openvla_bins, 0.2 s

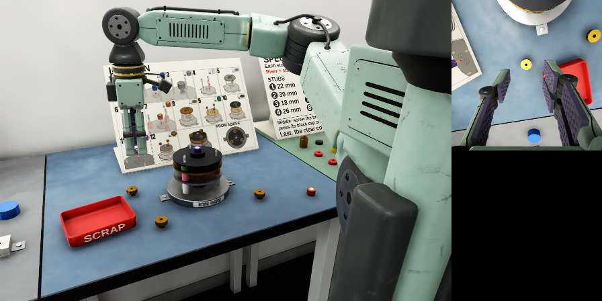R -201 -18 739, -1 91 41, 22 40 -89, 44. Base. Camera 418, 1 -92 -40

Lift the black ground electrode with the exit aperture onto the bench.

166 118 129 128 96 113 94 128 128 128
